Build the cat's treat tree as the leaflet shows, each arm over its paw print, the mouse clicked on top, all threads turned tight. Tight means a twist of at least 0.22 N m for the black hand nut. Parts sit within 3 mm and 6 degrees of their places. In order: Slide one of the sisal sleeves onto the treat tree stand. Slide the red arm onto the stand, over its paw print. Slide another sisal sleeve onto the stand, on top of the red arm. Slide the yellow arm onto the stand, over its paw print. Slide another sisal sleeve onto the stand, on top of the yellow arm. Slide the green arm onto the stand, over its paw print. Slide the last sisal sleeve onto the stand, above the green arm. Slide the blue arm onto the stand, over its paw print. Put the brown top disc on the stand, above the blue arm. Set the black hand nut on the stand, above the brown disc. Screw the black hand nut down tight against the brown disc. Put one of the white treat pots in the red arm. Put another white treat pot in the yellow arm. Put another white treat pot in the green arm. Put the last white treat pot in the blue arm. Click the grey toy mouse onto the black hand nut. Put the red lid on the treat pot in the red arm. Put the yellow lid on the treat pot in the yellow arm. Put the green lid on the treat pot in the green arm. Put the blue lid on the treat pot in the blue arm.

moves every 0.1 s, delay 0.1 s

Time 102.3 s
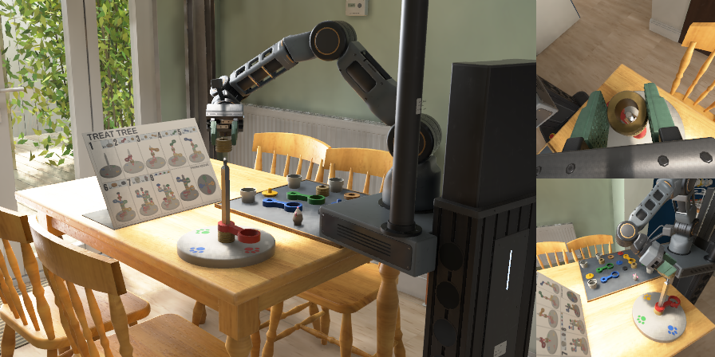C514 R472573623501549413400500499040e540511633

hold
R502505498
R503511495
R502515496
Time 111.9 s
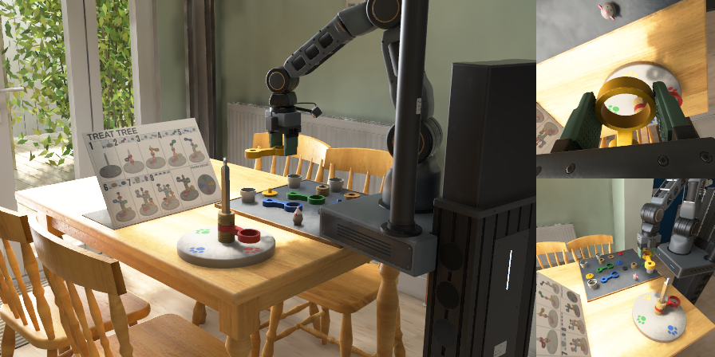C514 R505585650502600501568499427056e570492617

R459484476499482500500
R468492481500490500500
R479499488
R490502495
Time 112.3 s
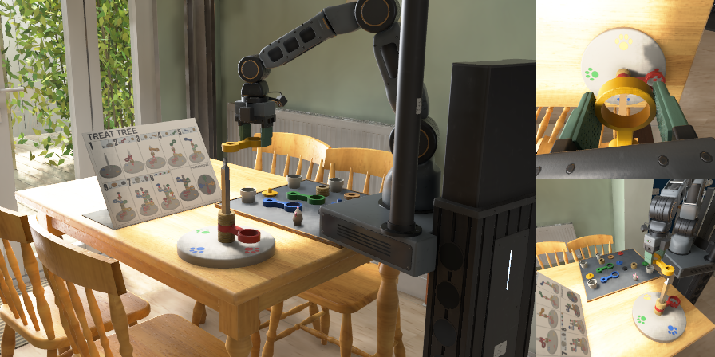C514 R490580640502600501584499446056e562495617

hold
hold
hold
R500505500499500501500
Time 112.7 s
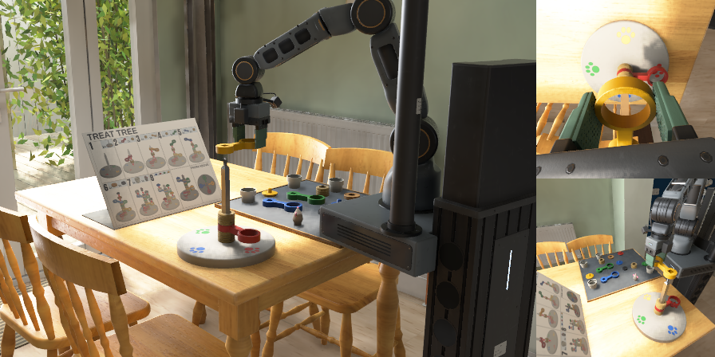C514 R488580640502600501584499446056e561495617

R500512500
R501516500
R501516500
R500515500
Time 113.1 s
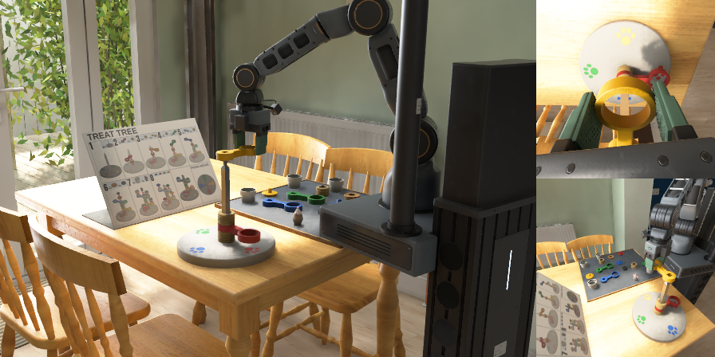C514 R488586640501600500584499446056e559496618

R500514500
R500513500
R500513500
R500516500
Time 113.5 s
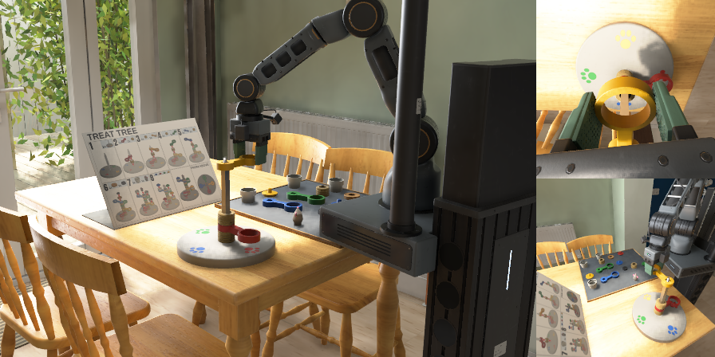C514 R488592640501600500584499446056e556497619

R500521500
R500527500
R500532500
R500534500
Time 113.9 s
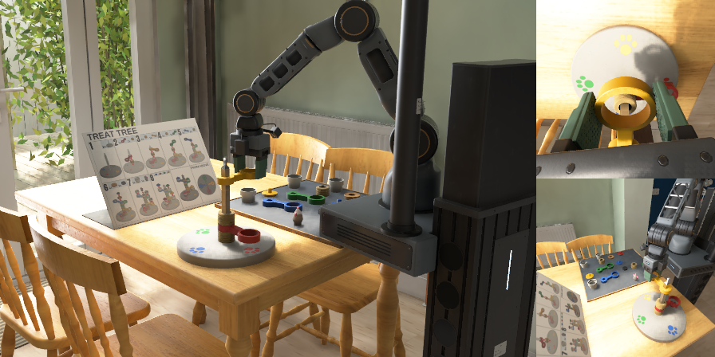C514 R488604640501600500584499446056e550500620

R500533500
R500529500
R500523500
R500515500
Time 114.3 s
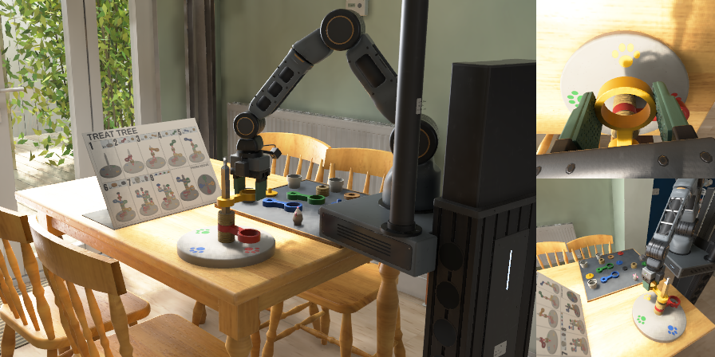C514 R488617640501600500584499446056e543505623

R501509500500500500517
R500504500
R500502500
hold
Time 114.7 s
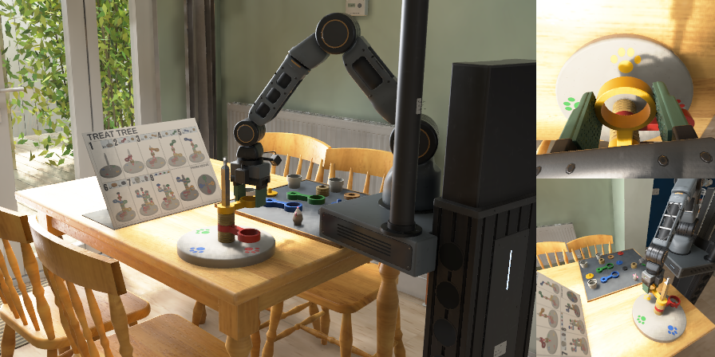C514 R488620639501600500584499446057e542507623

hold
hold
hold
hold
R500490500
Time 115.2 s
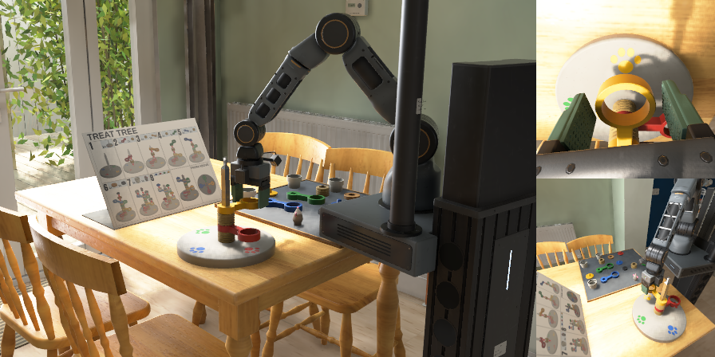C514 R489620639501600500584499446073e542506623

R501482501
R509481506501502500500
R517484511502505499500
R527491518504513497500
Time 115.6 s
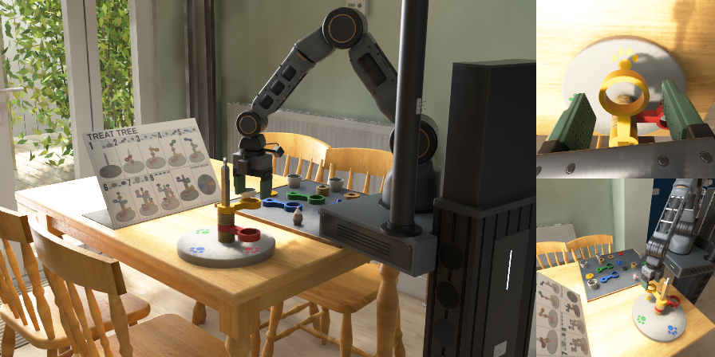C514 R492612642501600502582500443073e548502622

R535499523506522494500
R537504523508531490500
R535506521509538486488
R533508519508541484500
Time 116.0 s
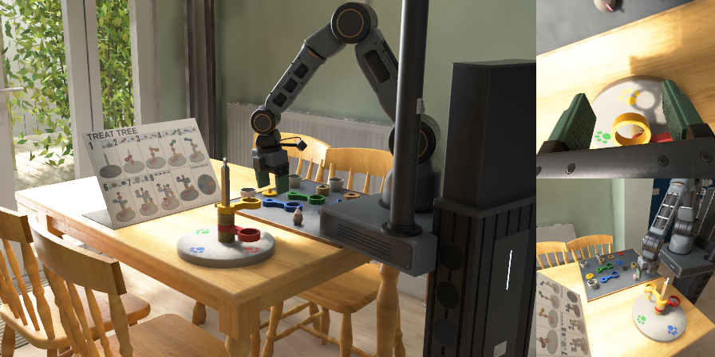C514 R508613652518598509549499413073e551501625

R532508517506541483500
R531507516503540483500
R530507514500540483500
R530507513498540483500
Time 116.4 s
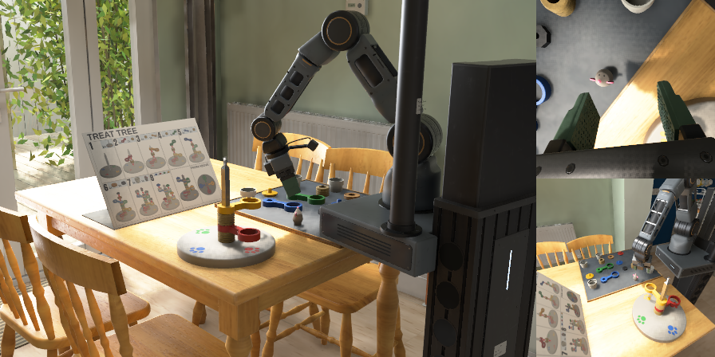C514 R522616659544589493487499401061e547507634

R529506513495540484500
R528506513492540485500
R526506512490540486500
R525506512488540488500
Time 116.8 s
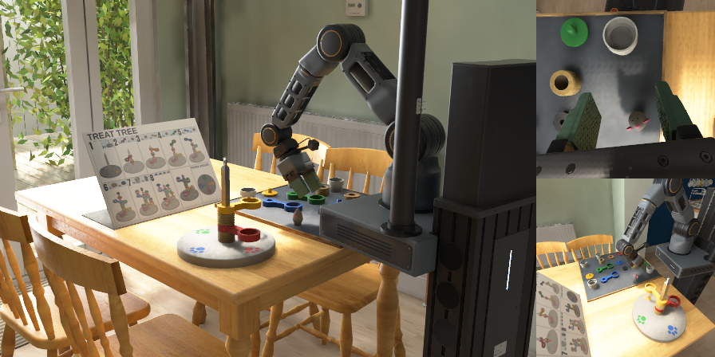C514 R534619664548575454431499427061e548515650

R525506513487540490500
R526507515486539493500
R527508517485537495500
R529510519488529497500
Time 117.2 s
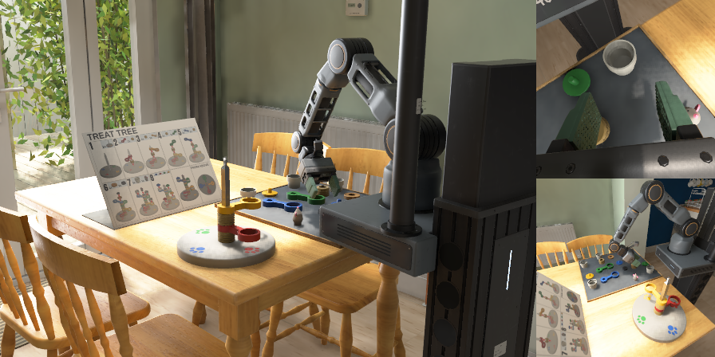C514 R546622671516556419402500480061e560525668

R529512518492519499500
R522512513496510500500
R514512509499503500500
R506507504
